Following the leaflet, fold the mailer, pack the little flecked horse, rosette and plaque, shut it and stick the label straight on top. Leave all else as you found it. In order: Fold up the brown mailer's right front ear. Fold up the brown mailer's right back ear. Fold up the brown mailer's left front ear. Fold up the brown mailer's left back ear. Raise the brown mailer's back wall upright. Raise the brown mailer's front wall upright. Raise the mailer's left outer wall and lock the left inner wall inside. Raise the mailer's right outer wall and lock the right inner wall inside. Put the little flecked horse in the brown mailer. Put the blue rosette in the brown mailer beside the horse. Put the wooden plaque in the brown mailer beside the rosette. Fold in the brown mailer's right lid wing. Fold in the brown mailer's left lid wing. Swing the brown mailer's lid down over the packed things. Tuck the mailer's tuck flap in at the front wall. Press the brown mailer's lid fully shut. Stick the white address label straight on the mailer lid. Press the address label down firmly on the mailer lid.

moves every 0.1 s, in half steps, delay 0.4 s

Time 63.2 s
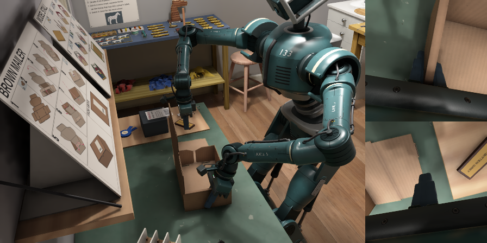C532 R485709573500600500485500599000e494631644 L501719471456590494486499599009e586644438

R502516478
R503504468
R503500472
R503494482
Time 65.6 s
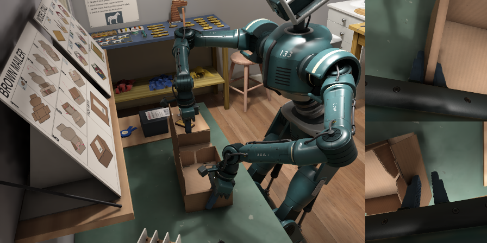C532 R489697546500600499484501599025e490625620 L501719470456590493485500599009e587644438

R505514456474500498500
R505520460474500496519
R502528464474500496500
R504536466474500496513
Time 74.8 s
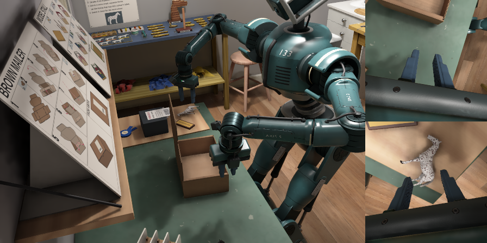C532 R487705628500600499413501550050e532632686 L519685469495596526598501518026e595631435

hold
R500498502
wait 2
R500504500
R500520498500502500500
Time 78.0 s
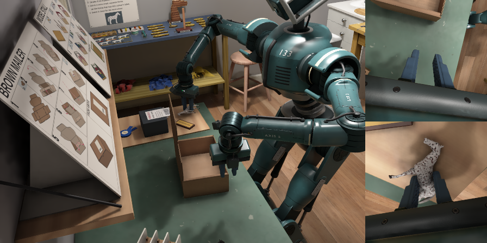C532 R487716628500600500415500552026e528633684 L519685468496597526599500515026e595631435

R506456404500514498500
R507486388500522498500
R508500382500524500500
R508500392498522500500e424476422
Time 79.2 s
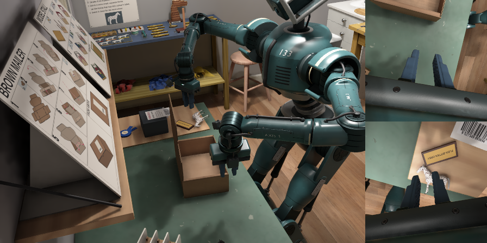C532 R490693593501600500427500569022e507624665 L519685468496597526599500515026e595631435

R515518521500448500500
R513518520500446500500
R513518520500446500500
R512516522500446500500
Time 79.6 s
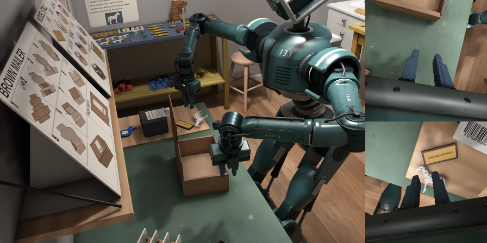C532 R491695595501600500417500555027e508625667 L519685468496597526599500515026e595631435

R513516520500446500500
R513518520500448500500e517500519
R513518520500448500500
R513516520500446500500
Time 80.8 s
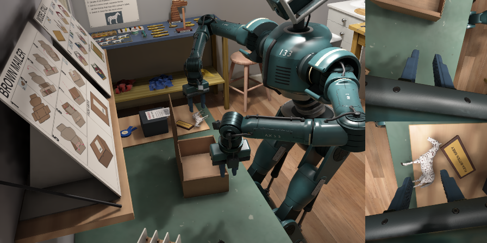C532 R498705607500600500411500453050e518630677 L520685468496597526599500515026e595631435

R495540503
R495544503
R500540500
R500538500
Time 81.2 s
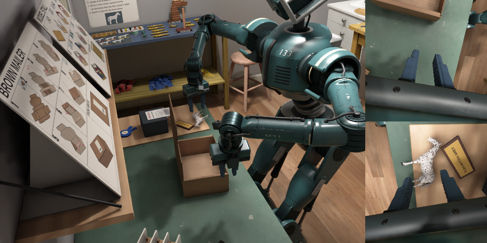C532 R498707607500600500412500453050e517630677 L520685468496597526599500515026e595631435

R500534500
R500520500
R500506500
hold
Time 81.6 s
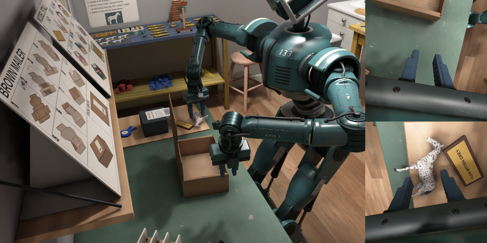C532 R498715608500600500412500453050e516632675 L520685468496597526599500515026e595631435

R500500500500500500470
hold
hold
hold
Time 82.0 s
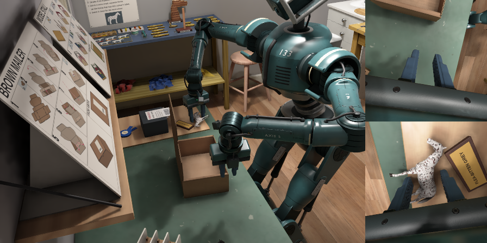C532 R498719608500600500412500453050e514633674 L520685468496597526599500515026e595631435

hold
hold
hold
R500500500500500500494
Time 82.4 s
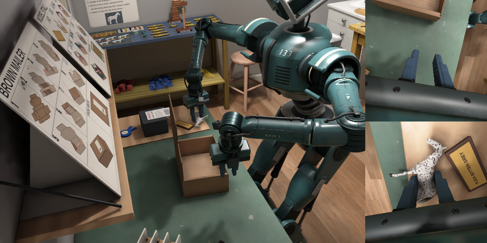C532 R497719608500600500412500453027e514633674 L520685468496597526599500515026e595631435

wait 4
R500486500
R500470500
R500454500
R500442500e514482513 Le500500498
R500436498e514482511
R499436494500502500500e509484508
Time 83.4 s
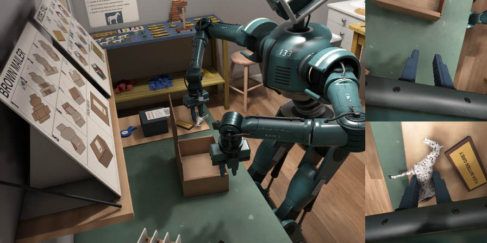C532 R498717608500600500412500453025e515632675 L519685468496597526599500515026e595631435

R499442482500512500500
R499450467500522500500
R500466453500534500500
R498480441500546500500
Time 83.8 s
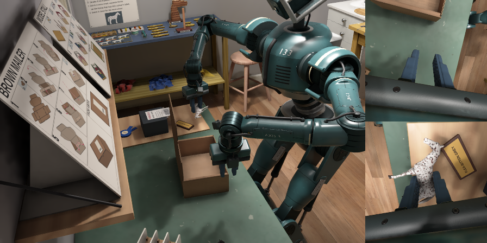C532 R498704607500600500412500453025e518629677 L520686468496597526599500515026e595631435

R499492437500552498500
R499498435498554500500e454480439
R499500435498554500500e457484440
R497500435500554500500e458490434
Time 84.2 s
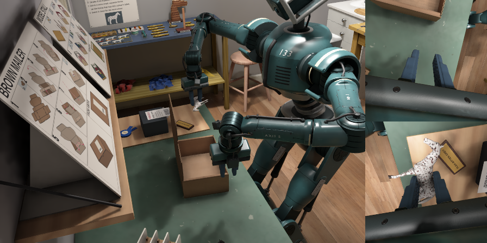C532 R497694601500600500405500468025e514626673 L520685468496597526599500515026e595631435

R499502435500554500500
R499500437500552500500
R499500435498552500500
R499500435498554502500
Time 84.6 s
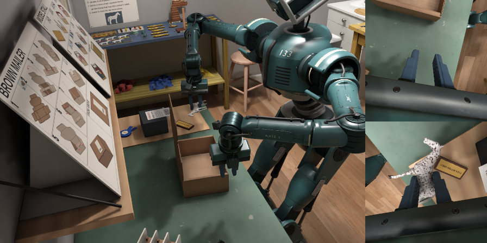C532 R497693585500600500401500514025e501622656 L520685468496597526599500515026e595631435

R499500437500554502500e480490438
R499500437500552500500
R499498435498552500500
R499498435498554500500
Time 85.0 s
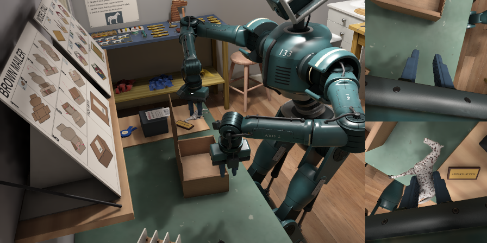C532 R497694570500600500414500552025e494622642 L519685468496597526599500515026e595631435

R499500437500554500500
R499500435500552500500
R499500435500550502500e499494437
R499500437500544502500
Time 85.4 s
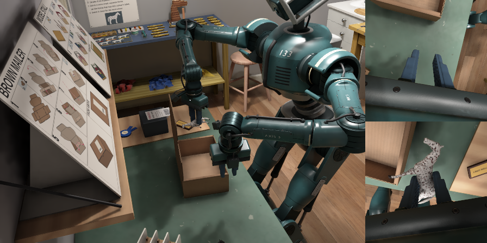C532 R497693556500600500442500581025e491621627 L520685468496597526599500515026e595631435

R499500435498526500500
R499500435498510500500
R499500437
R499498435
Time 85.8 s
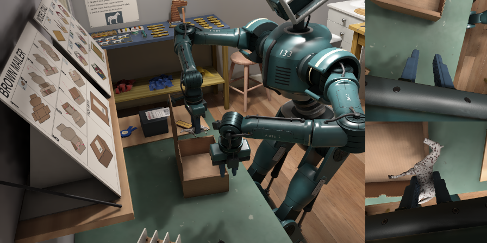C532 R497694543500600500474499597025e490621616 L519685468496597526599500515026e595631435

R499500435
R499502437e518502440
R499502435
R501502435
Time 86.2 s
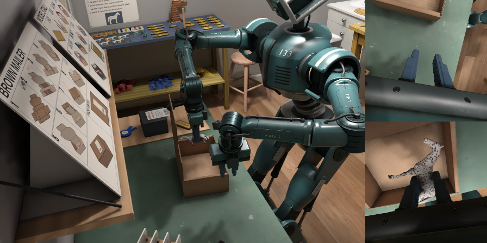C532 R496694529500600500486500599025e491622602 L519685468496597526599500515026e595631435

R504510438
R504514442
R504510466
R502502490
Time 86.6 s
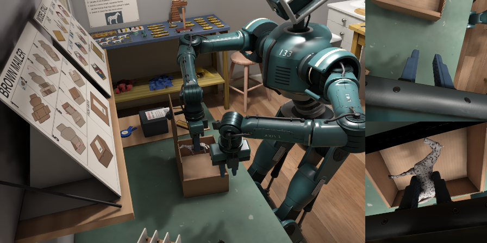C532 R496694514500600500486500599025e496624588 L520685468496597526599500515026e595631435

hold
hold
R500526500
R500552500
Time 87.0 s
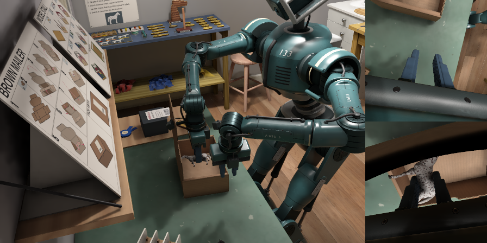C532 R497696503500600500486500599025e501628577 L520685468496597526599500515026e595631435

R500562500
R500562500e506530491
R500562500e507526493
R500558500
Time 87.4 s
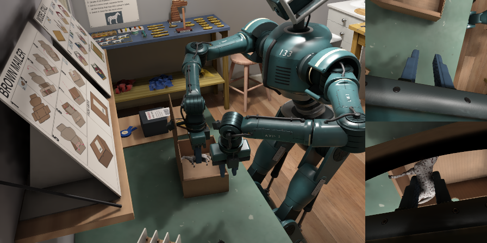C532 R497698503500600500486500599025e501629576 L520685468496597526599500515026e595631435

R500544500
R500530500
R500516500
R500508500500498500511
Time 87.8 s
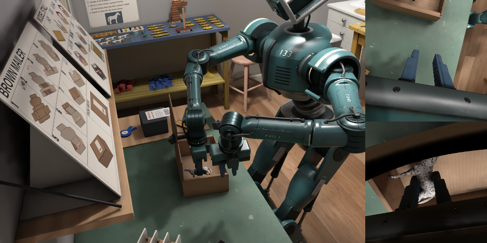C532 R497714503500600500486500599025e503638574 L519685468496597526599500515026e595631435

hold
R500500500
hold
hold
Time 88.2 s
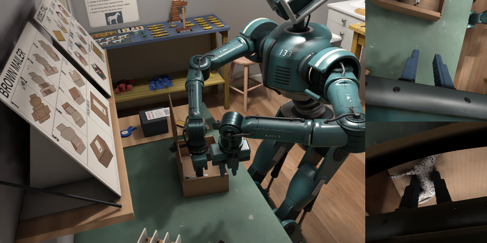C532 R497720503500600500486500599025e503641574 L519685468496597526599500515026e595631435

hold
R500486500
R500470502
R501444504
R503422507500502500500
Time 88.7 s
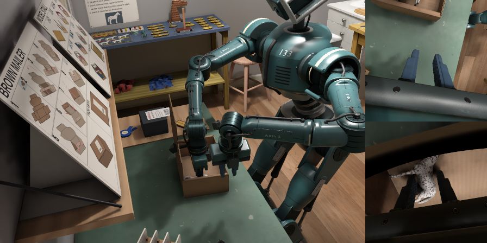C532 R497720503500600500485500599036e503641574 L520685468496597526599500515026e595631435

R503412507e489444514 Le498500500
R502418514500500500500
R499446553500496502500
R492476594499492504500
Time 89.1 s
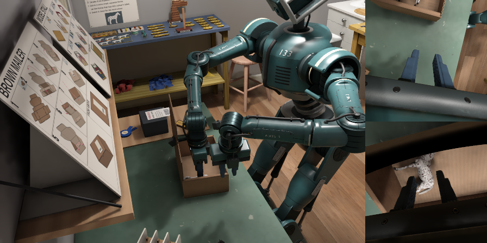C532 R497711503500600500485500599036e502637575 L519685468496597526599500515026e595631435

R489492614499490504500e461474607
R490494616499490504500e471474613
R491492614499490506500e481476614
R490492616499492506534e490478616
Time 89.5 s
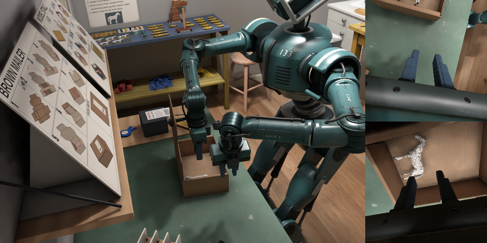C532 R497696511498600499484501599036e498626583 L520685468496597526599500515026e595631435

R490494616499492504500
R491494614499490504500
R491492614499490504500
R487492613499490506500
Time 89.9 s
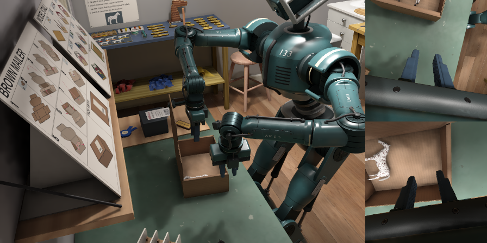C532 R495694537494600497476501597036e491620608 L520685468496597526599500515026e595631435

R471494609499492506500e539500616
R453496597499492504500e542502596
R425500570499490504500
R401504546499490506500
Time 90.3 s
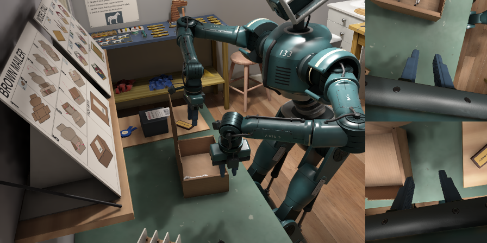C532 R492692565489599494468502595053e494619641 L520685468496597526599500515026e595632435

R391504534499492506500
R387504530499492506500
R388504528499490508500
R388504528499490508500e491500484
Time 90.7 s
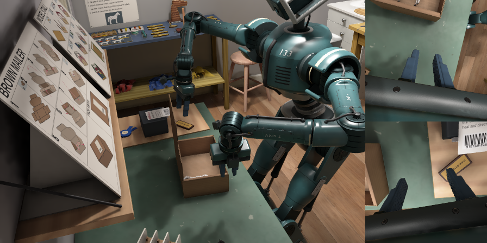C532 R479691581487599492463502593070e501620656 L520685468496597526599500515026e595631435

R388502528499492508500e486500475
R388502526499492508500
R390508526499490506500
R395518523499490506500
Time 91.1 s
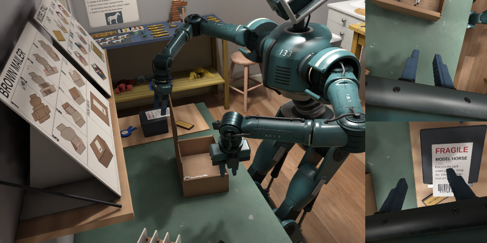C532 R455692588483598490456502590070e501623657 L520685468496597526599500515026e595631435

R417550508499490508500
R442576496499492508500
R471556493
R491518494500498502500
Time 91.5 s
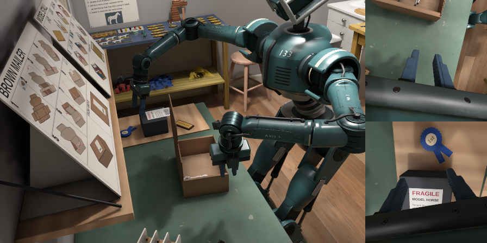C532 R428694594480597487449501586070e496626648 L520685468496597526599500515026e595632435

hold
hold
hold
hold
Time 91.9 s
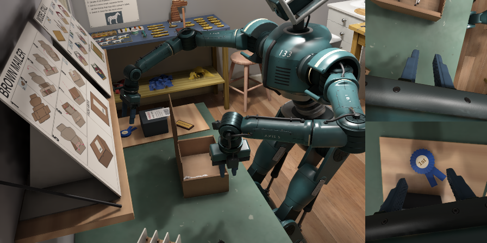C532 R419705594477596485446500584070e493633642 L519685468496597526599500515026e595632435

R488518486500504500500
R474538473500506500500
R474550473500506500500e489528443
R480552484500506502500
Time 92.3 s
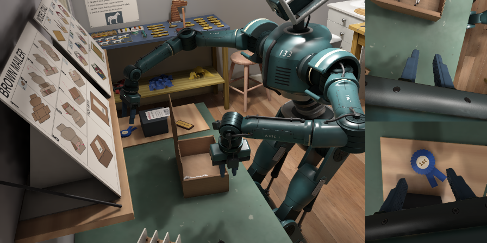C532 R420705594477596485446500584070e493633641 L519685468496597526599500515026e595632435

R487544492500504502500
R493532495
R494514497
hold
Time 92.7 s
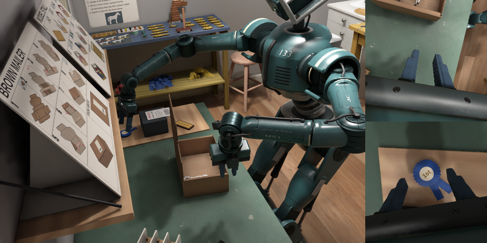C532 R415713589477596486449500586070e491638633 L519685468496597526599500515026e595631435

R500500500
R500500500500500500481
hold
hold
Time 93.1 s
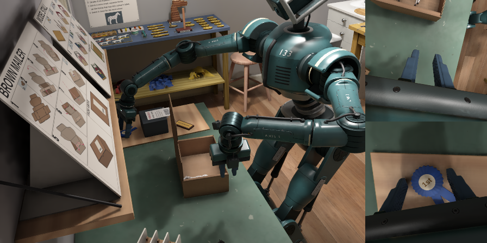C532 R413719588476596486450500587070e491643627 L519685468496597526599500515026e595631435

hold
hold
hold
R500486500500500500496
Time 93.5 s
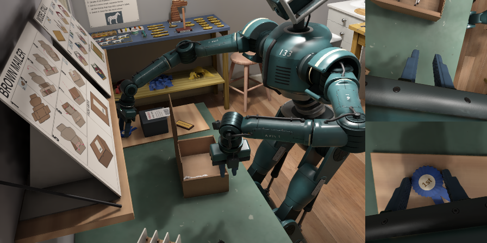C532 R413719588476596486450500587055e491643627 L519685468496597526599500515026e595631435

R500466500
R500430500
R502398500e500440526
R512384500e504430533
R529396497500504498500
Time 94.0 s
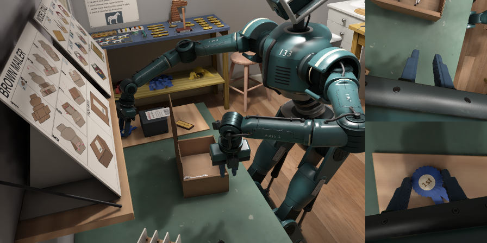C532 R413716588476596486450500587054e491641628 L519685468496597526599500515026e595631435

R560436492500508498500
R593478487500510500500
R612496485498512500500
R618500484498512498500e525478553
